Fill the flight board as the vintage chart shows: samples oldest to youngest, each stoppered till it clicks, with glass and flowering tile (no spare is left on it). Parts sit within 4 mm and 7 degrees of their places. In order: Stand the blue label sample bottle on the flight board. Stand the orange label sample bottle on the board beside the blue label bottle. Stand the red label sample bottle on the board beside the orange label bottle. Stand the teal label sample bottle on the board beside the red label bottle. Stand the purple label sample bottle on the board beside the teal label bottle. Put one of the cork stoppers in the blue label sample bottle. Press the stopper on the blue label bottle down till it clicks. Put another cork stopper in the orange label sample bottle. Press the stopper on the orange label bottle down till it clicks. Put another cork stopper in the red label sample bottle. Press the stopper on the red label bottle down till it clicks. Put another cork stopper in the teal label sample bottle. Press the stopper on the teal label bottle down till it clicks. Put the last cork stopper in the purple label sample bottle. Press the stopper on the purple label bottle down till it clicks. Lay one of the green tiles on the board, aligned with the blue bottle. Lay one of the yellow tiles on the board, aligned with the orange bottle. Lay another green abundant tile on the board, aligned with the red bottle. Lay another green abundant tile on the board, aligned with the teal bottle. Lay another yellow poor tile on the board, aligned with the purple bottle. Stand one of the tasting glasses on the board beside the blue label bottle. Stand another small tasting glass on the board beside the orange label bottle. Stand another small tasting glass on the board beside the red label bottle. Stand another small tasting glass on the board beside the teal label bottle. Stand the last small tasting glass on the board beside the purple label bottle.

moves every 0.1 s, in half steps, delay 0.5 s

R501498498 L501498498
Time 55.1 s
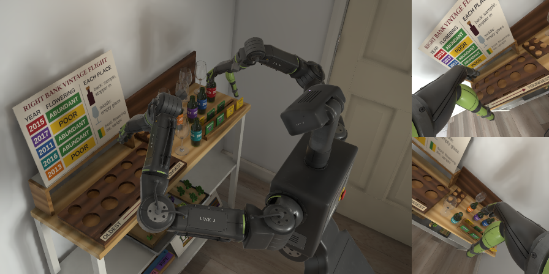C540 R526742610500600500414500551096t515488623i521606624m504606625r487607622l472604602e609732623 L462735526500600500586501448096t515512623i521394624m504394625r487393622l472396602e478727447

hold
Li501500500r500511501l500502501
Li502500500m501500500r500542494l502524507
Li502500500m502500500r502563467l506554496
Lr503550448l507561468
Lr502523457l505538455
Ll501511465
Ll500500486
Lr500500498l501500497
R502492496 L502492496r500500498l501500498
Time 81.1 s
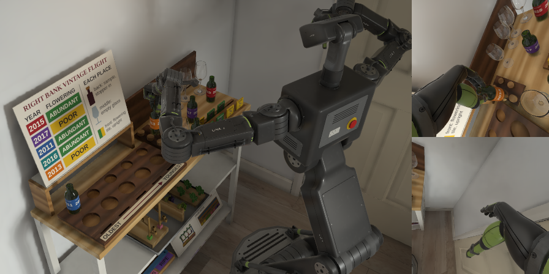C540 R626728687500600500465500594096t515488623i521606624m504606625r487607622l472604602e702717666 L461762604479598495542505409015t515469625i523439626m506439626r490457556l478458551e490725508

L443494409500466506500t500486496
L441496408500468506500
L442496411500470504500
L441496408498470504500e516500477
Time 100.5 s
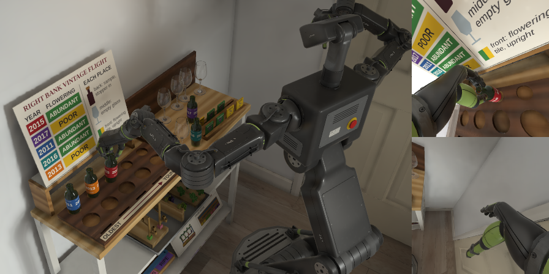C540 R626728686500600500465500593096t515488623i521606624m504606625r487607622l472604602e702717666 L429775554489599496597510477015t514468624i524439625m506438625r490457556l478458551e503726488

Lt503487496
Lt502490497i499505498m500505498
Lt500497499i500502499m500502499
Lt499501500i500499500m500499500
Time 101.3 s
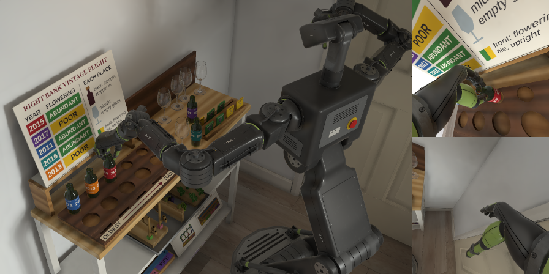C540 R626728686500600500465500594096t515488623i521606624m504606625r487607622l472604602e702717666 L427776554492600498597507477016t515469624i524438625m506438625r490457556l478458551e503726488

L503480499r500502507l501502506
L504462502m500501500r500500504l500501503
L511450509498502499500r500500502l501502503
L525446519498506499500t500503500i500497500m500498500r500500502l501501503
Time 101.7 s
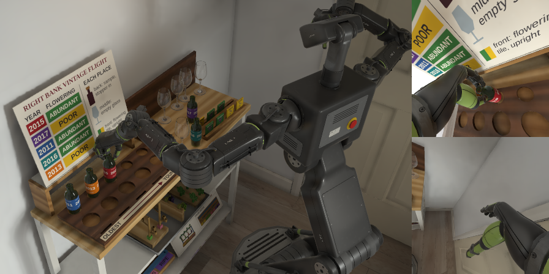C540 R626728686500600500465500594096t515488623i521606624m504606625r487607622l472604602e702717666 L427775554492600498597508477024t514473625i524434625m506433625r490457556l478458551e503726488

L544448534501512498500
L562452548501518498500t500502500r500500502l500500502
L574462555499526497500m500499500r500500502
L581472560499534497500
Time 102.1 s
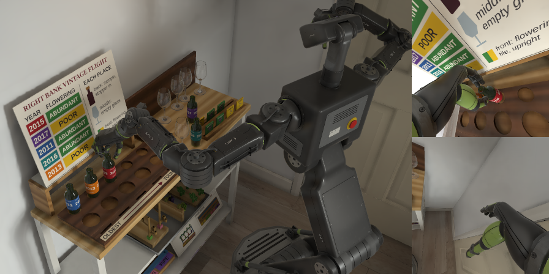C540 R626728686500600500465500594096t515488623i521606624m504606625r487607622l472604602e702717666 L428770554492600498597508477032t515477624i524430625m506430625r490459562l478460556e503726488

L579478559501536498500r500501501
L574484557501538498500e497502507
L569488553500538496500e492504510
L567492552500538496500
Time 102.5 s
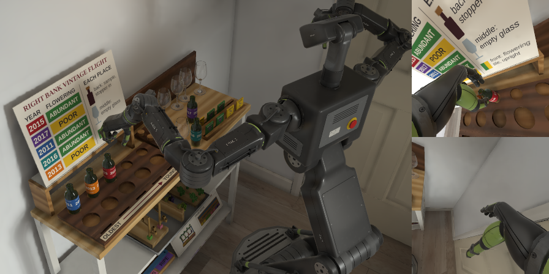C540 R626728686500600500465500594096t515488623i521606624m504606625r487607622l472604602e702717666 L438760562492600499594507467037t515479624i524427625m506428625r490459565l479461559e503725488

L564496549502538496500
L564496549501538498500
L565498547501536498500
L564498549502536496500
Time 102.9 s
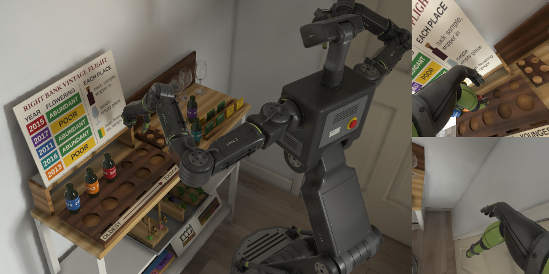C540 R626728686500600500465500594096t515488623i521606624m504606625r487607622l472604602e702717666 L455756575493600500581506442037t515479624i524427625m506427625r490460566l479461559e502725489

L566498550502538496500
L569500553501538498500
L574500555499536497500
L577502559500536496500
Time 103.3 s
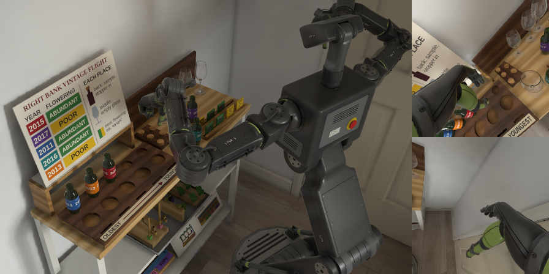C540 R626728686500600500465500594096t515488623i521606624m504606625r487607622l472604602e702717666 L469755586495600501562504422037t515479624i524427625m506427625r490460566l479461559e500724492

L573512554502532496500
L564524549501524498500e480486542
L555542540500518500500
L543552531502512501500
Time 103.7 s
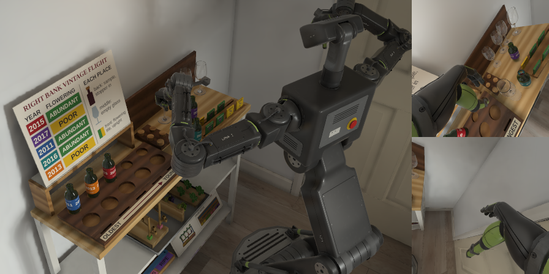C540 R626728686500600500465500593096t515488623i521606624m504606625r487607622l472604602e702717666 L484755597497600502538503407037t515479624i524427625m506427625r490460566l479461559e495722499

L531554520501506498500
L518540510501504498500
L507520503
hold
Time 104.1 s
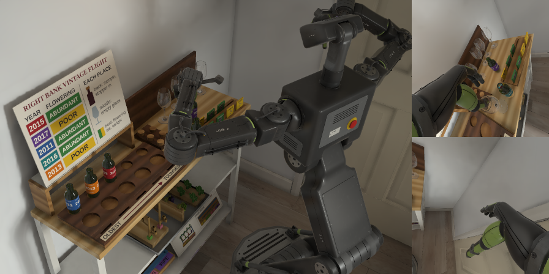C540 R626728687500600500465500593096t515488623i521606624m504606625r487607622l472604602e702717666 L499759608499600502517502401037t515479624i524427625m506427625r490460566l479461559e490719509

hold
L501498498
hold
L501500498
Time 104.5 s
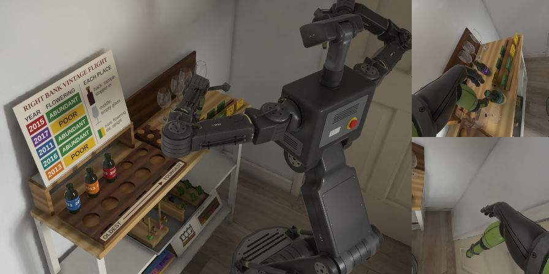C540 R626728687500600500465500594096t515488623i521606624m504606625r487607622l472604602e702717666 L505770613500600502512502401037t515479624i524427625m506427625r490460566l479461559e488721513

L500500496
hold
hold
hold
L498506499
